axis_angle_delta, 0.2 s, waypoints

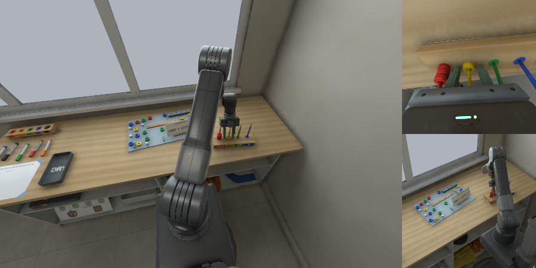R 463 -305 50, -42 5 -91, -11 -99 0, 42. Base. Head -11 49. Camera -91 -17 764, 64 -13 -76, -20 -98 0

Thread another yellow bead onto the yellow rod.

position: 0.0 -0.1 1.6
base: 0.0 0.0 0.0
